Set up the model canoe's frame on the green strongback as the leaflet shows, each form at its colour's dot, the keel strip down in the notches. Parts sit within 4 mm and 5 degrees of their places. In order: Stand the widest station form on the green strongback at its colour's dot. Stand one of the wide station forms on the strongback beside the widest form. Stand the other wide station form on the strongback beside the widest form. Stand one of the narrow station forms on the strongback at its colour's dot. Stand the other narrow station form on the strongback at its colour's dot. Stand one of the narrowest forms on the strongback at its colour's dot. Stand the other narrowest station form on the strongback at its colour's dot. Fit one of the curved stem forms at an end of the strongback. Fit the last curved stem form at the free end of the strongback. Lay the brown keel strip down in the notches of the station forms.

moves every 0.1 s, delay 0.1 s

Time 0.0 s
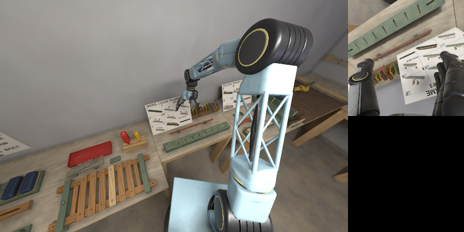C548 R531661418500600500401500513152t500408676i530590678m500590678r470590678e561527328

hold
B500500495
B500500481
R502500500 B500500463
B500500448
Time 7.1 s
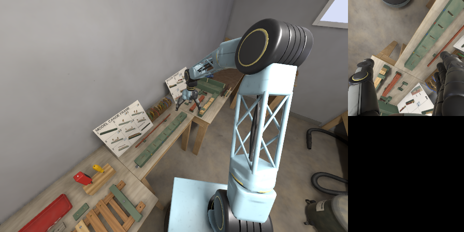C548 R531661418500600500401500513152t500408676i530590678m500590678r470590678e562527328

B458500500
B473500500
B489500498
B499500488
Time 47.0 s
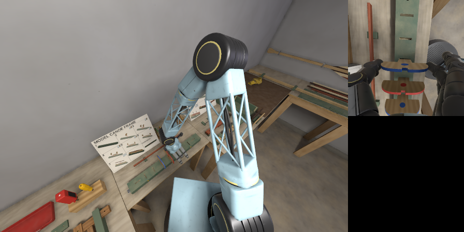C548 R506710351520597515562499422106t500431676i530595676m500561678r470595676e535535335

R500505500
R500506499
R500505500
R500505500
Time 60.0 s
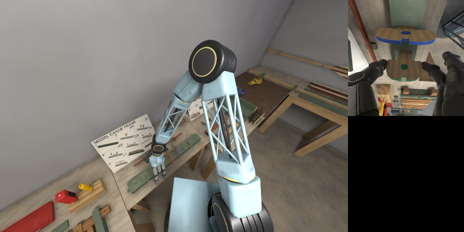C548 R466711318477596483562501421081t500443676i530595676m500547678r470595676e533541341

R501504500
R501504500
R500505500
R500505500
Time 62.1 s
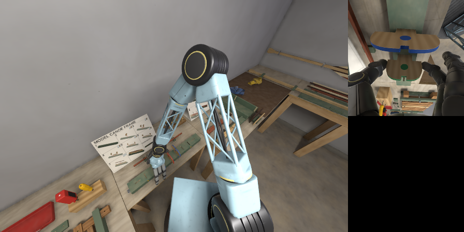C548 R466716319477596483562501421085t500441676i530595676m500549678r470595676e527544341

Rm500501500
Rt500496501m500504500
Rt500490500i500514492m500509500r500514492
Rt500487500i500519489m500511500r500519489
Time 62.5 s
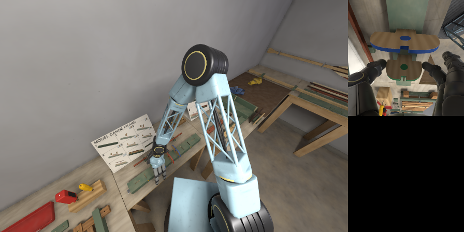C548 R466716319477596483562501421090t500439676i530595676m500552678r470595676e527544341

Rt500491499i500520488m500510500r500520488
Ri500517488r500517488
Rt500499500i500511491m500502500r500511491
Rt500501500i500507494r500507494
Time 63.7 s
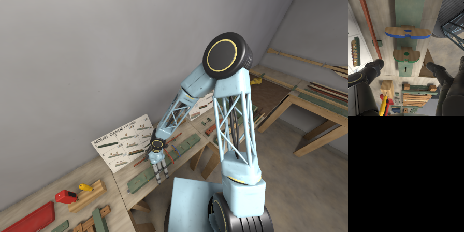C548 R467698323478596484561501421106t500434676i530625657m500562678r470625657e548536338

R516482547502500498500
R518492552502500497500
R518499554502500496500
R518501555502500496500
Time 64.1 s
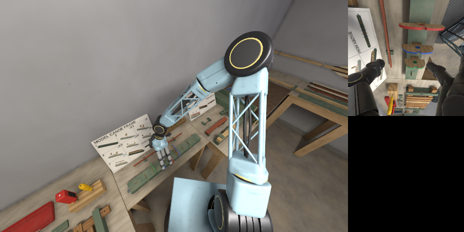C548 R473693340482597486562501421104t500435676i530625657m500562678r470625657e559537340

R518500554503500497500e515510508
R518500554503500497500e512509507
R518500554503500496500
R519500554503500496500
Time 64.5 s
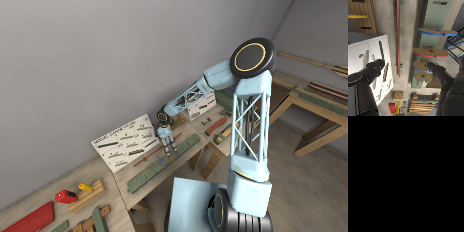C548 R481693365487599489562500422104t500435676i530625657m500562678r470625657e568543345

R519500554503501496500
R519500554504501496500
R518500554504500496500
R518500554503500496500
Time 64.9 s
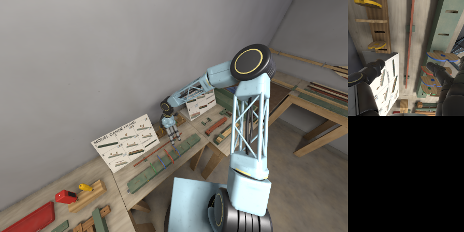C548 R488693384491599493562500421104t500435676i530625657m500562678r470625657e571547348

R518500554503500496500
R518500554503500497500
R517501553504500497500
R518503552504501496500
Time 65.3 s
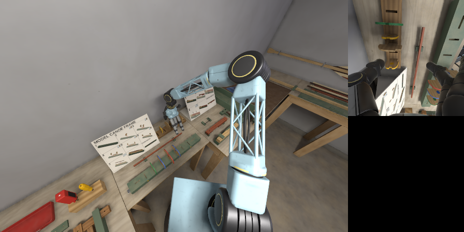C548 R496693409496600496562499422104t500435676i530625657m500562678r470625657e573556354

R516511547503501496500
R513520541503500497500
R510530529
R506536517502500499500
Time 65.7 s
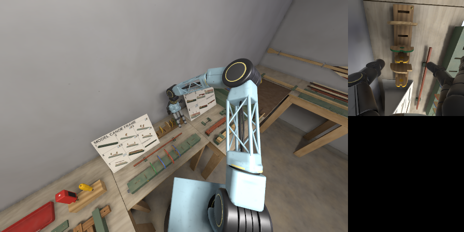C548 R502700426500600499562499422104t500435676i530625657m500562678r470625657e572566361

R502539506
R499538501
R499533499
R500526499
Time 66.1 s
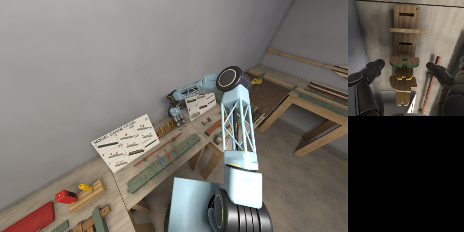C548 R503715428501600499562499421104t500435676i530625657m500562678r470625657e569575366

R500515500
hold
hold
hold
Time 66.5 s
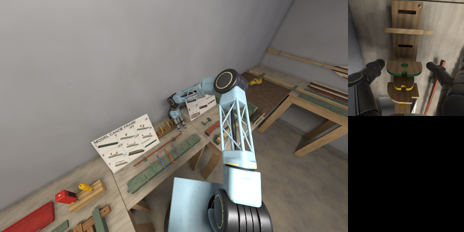C548 R503719428501600500562500421104t500435676i530625657m500562678r470625657e568577367

R500501500m500498500
Rt500504500m500495500
Rt500508500m500492500
Rt500510500m500490500
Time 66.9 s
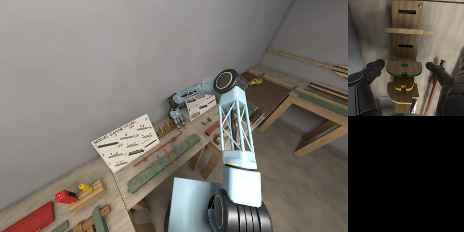C548 R503719428501600500562500421100t500436676i530625657m500559678r470625657e568577367

Rt500510500m500495500
Rm500495500
R500500500t500495500m500499500
Rt500501500i500497503m500488499r500497503
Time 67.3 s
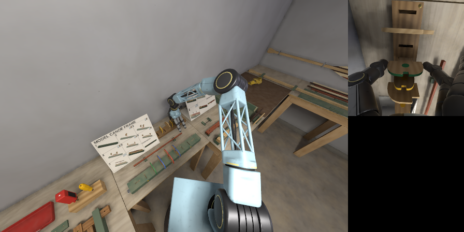C548 R503719428500600500562500421086t500443676i530625657m500552678r470625657e568577367

Rt500513499i500493506m500473496r500493506
Rt500528497i500493506m500457490r500493506
Rt500529496i500492506m500459489r500492506
Rt500531495i500492506m500458488r500492506
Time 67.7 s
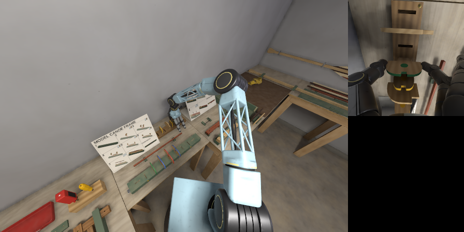C548 R503719428501600500562500421081t500443676i530618663m500547678r470618663e568577367

R499498500t500529496i500492506m500460489r500492506
R500490500t500527497i500492505m500461491r500492505
R500480500t500525497i500492505m500463491r500492505
R500470500i500492505m500464492r500492505
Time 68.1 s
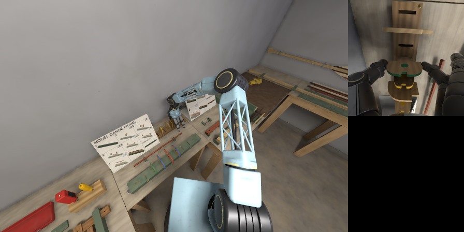C548 R503717428501600500562500421081t500444676i530609669m500547678r470609669e568576367

R500463500t500524498i500492505m500465492r500492505
R500453498i500492504r500492504
R502447494t500523498i500495502r500495502
R505450479i500497501r500497501
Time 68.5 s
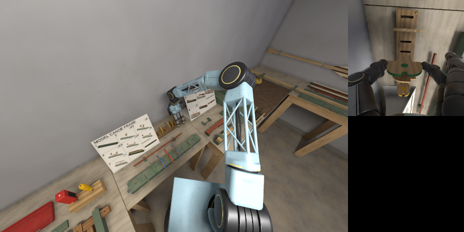C548 R503698427500600501562500421081t500443676i530598675m500547678r470598675e571563360

R508460464i500497501r500497501
R512476452
R514490445
R515499442
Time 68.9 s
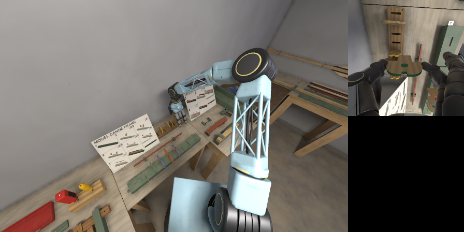C548 R506686412500600501562500421081t500443676i530596676m500547678r470596676e575551351

R515500441t500525497
R514500441t500529496m500458489
R515500441t500530496m500457488
R514501442
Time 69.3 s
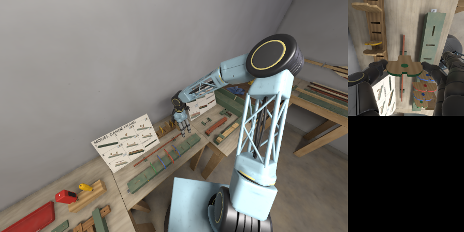C548 R513686386501600501562501421080t500443676i530595676m500547678r470595676e578535335

R514504443t500530496
R512514450498500501500
R511525459
R507535474
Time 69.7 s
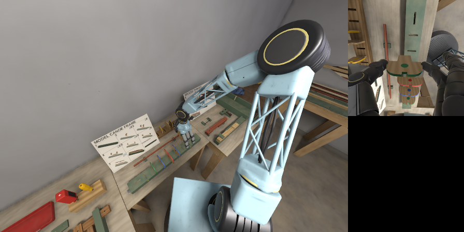C548 R518690367500600501562501421080t500444676i530595676m500547678r470595676e577529329

R504538486
R501535495
R501527498
R500515499
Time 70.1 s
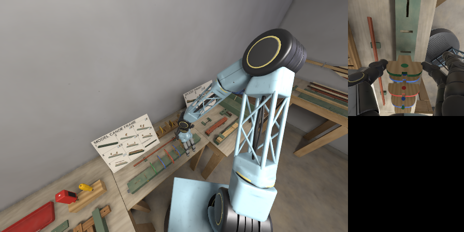C548 R519706361500600499562500421080t500444676i530595676m500547678r470595676e571536337

hold
hold
hold
hold
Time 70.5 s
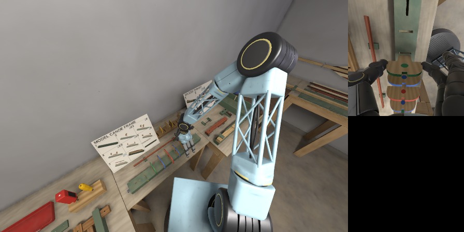C548 R519707361500600500562500421080t500444676i530595676m500547678r470595676e570536338

R501501501500500499500
R502503502
R503504502500500498500
R503505501
R501505500
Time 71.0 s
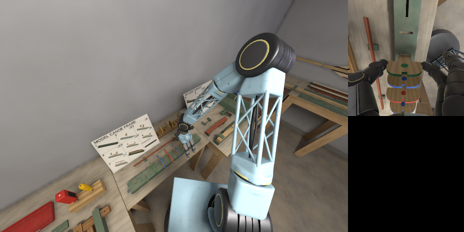C548 R520708362502600499562499421080t500444676i530595676m500547678r470595676e569537339

R501505500
R500505500
R500505500
R500505500
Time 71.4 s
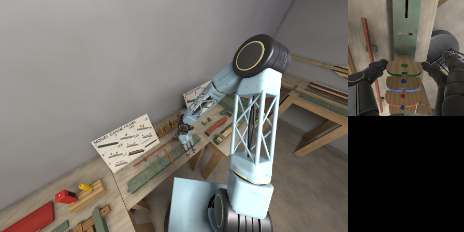C548 R520710362502600499562498421080t500444676i530595676m500547678r470595676e568539341

R500505500
R500506500
R500506500
R500505500
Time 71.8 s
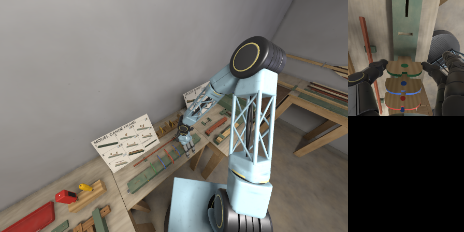C548 R520712362502600499562498421080t500444676i530595676m500547678r470595676e567540342

R500505500
R500505500
R500505500
hold
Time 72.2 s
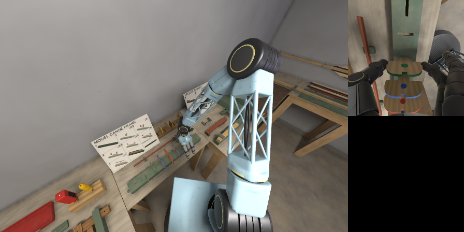C548 R520715362502600499562498421080t500444676i530595676m500547678r470595676e565542344

hold
R501501500
hold
Rt500523498m500466493
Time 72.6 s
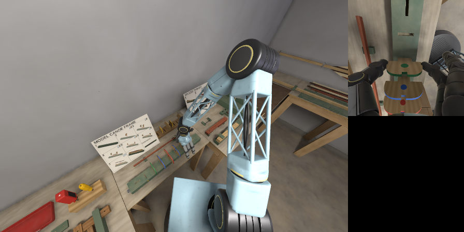C548 R520715362502600500562498421080t500444676i530595676m500547678r470595676e565542344

Rt500508500m500488499
Rt500499500m500500501
Rm500501500
hold
Rt500499500m500500499
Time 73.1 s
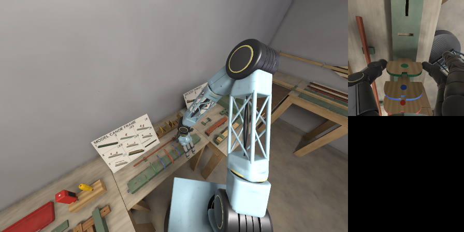C548 R520715362502600500562498421085t500441676i530595676m500550678r470595676e565542344

Rt500498501m500502500
Rt500496501m500504500
Rt500496501
Rt500495500i500510495m500504500r500510495
Rt500494499i500519489m500506500r500519489
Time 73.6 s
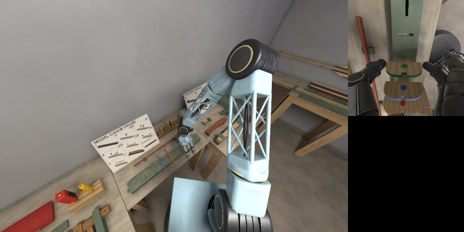C548 R520716362502600500562498421094t500437677i530597675m500553678r470597675e565542344

Rt500494499i500520488m500509500r500520488
Ri500518488m500507500r500518488
Rt500498500i500511492r500511492
R500497500i500507494r500507494
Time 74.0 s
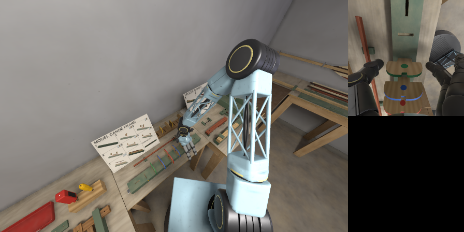C548 R520716362502600500562498421107t500431676i530620662m500561678r470620662e565542344

R500487500t500502500i500503497r500503497
R499474500t500503500i500505496r500505496
R496460503t500503500i500505496r500505496
R490453508t500503500
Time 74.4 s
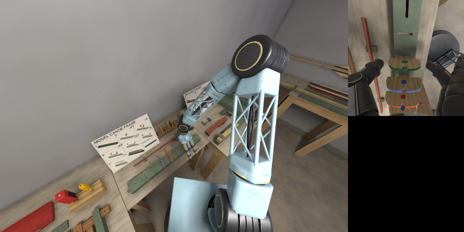C548 R520708362502600500562499421106t500432676i530623659m500562678r470623659e567539341

R478459520t500503500
R466471530
R457486537
R454496540
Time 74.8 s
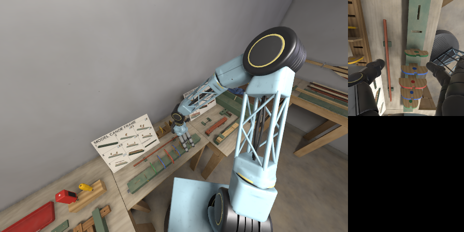C548 R510693371502600500562498421104t500435676i530623658m500562678r470623658e572533334

R453501540
R454501540501500501500
R454500539
R455501539
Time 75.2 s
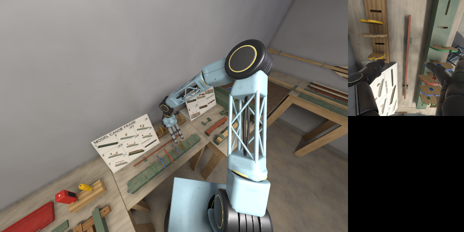C548 R489693389502600499562498421103t500435676i530623658m500562678r470623658e562546348

R458509537
R464519533502499501500
R474529523
R485536514
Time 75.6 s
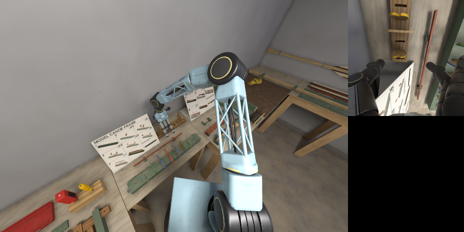C548 R474700402501600499562499422103t500435676i530623658m500562678r470623658e552559357

R493540506
R498540502
R501534500
R501527499
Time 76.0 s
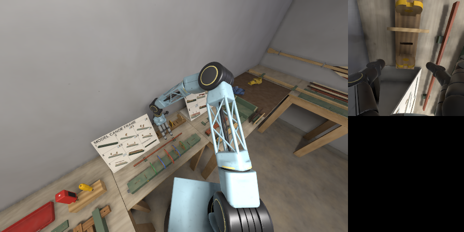C548 R472714404501600500562499422103t500435676i530623658m500562678r470623658e548567362

R501515500
hold
R501500500
hold
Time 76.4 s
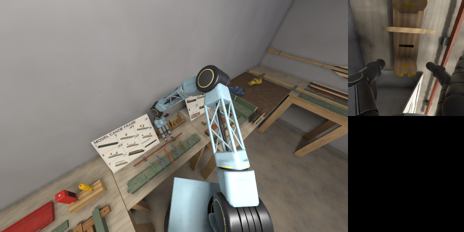C548 R472720404501600501562500422103t500435676i530623658m500562678r470623658e546571364

Rm500498500
R501498500t500504500m500494500
R502497500499501501500t500508500m500491500
Rt500511500m500489500
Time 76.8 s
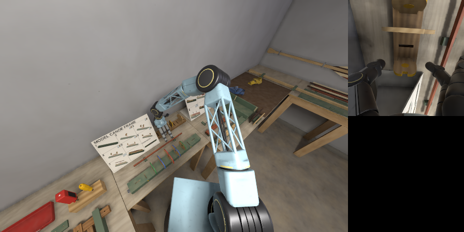C548 R472719404501600501562500422098t500437676i530623658m500558678r470623658e546571364

Rt500510500m500489500
Rt500507500m500489500
Rt500506500m500489500
Rt500506500m500488500
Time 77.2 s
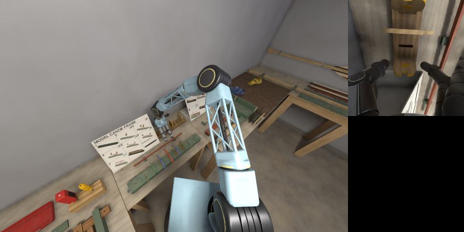C548 R472719404500600500562500421073t500448676i530623658m500544678r470623658e547571364

Rt500509500m500488500
Rt500510500m500495500
Rt500512500m500496500
Rt500503500m500499500
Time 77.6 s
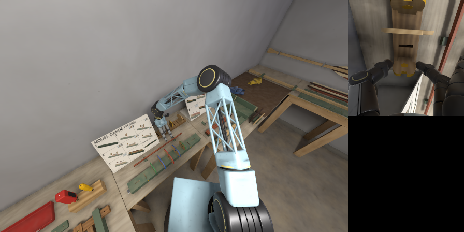C548 R472719404500600500562500421054t500458676i530623658m500534678r470623658e547571364

Rt500506498i500500499m500486497r500500499
Rt500515496i500497503m500470491r500497503
Rt500526492i500493505m500459483r500493505
Ri500492506r500492506
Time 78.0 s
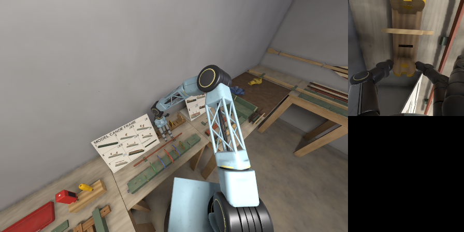C548 R472719404500600500562500421049t500459676i530619662m500531678r470619662e547571364

Rt500528492i500492506m500459483r500492506
Ri500492505r500492505
Ri500492505r500492505
Ri500492505r500492505
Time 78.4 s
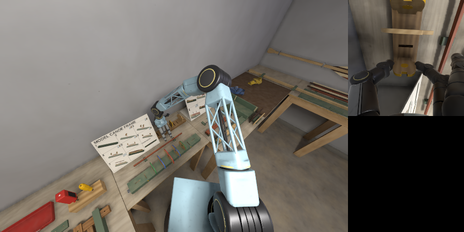C548 R472719404500600500562500421049t500459675i530608669m500531678r470608669e547571364

Ri500492505r500492505
Ri500492504r500492504
hold
hold
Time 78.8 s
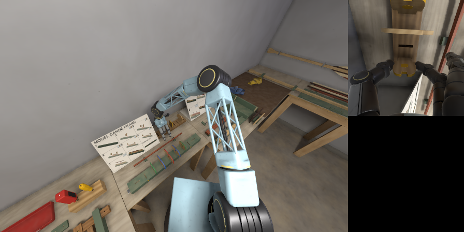C548 R472719404500600500562500421049t500459675i530599675m500531678r470599675e547571364

R500490500i500496502r500496502
R500480500
R500470500
R500466500
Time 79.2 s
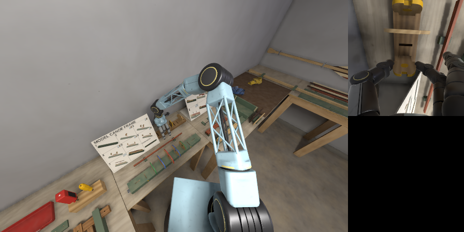C548 R472712404500600500562500421049t500459675i530595676m500531678r470595676e548567362

R500456499
R499450495
R496450483
R493458469
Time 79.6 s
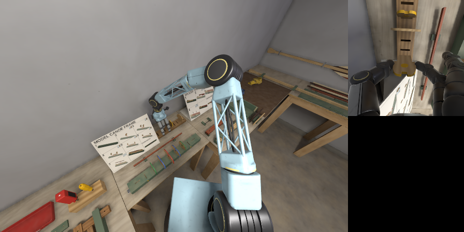C548 R471693401500600500562500421049t500459675i530595677m500531678r470595677e552555355

R490474456
R487488448
R486498444
R486499443
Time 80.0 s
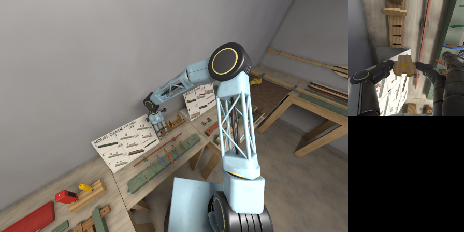C548 R468686384500600501562501421049t500459675i530595677m500531678r470595677e551546348

R487500442
R488500443
R487500444
R487500444
